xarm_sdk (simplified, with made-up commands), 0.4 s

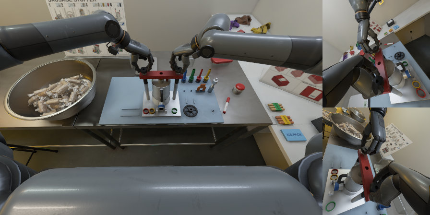R 569 -88 274, -2 0 -100, 66 75 -1, 27, tips 17 25 123, 25 69 125, 6 68 125, -13 41 57. L 568 80 279, -1 0 -100, -31 95 0, 27, tips 18 -23 124, 25 -66 125, 6 -67 124, -14 -42 56. Base. Head 0 58. Camera 117 0 654, 52 0 -85, -1 -100 0
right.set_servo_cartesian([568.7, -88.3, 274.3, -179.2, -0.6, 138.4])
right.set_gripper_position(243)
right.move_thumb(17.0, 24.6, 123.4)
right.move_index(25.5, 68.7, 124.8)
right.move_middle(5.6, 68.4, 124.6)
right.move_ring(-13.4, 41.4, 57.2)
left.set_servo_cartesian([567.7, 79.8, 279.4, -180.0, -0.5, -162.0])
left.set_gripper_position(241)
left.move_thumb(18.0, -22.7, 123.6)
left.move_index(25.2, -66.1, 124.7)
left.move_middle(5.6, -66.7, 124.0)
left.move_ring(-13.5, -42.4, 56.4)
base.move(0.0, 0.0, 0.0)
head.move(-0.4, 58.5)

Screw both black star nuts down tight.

right.set_servo_cartesian([571.1, -88.7, 273.0, -179.4, -0.2, 91.2])
right.set_gripper_position(114)
right.move_thumb(18.1, 40.1, 119.8)
right.move_index(24.5, 60.1, 122.8)
right.move_middle(5.6, 60.1, 121.6)
right.move_ring(-13.4, 42.7, 56.6)
left.set_servo_cartesian([569.6, 79.7, 277.6, -180.3, -0.3, -197.4])
left.set_gripper_position(110)
left.move_thumb(18.2, -39.8, 119.4)
left.move_index(24.3, -56.6, 122.9)
left.move_middle(5.6, -60.8, 122.5)
left.move_ring(-13.3, -41.6, 56.9)
base.move(0.1, 0.0, 0.0)
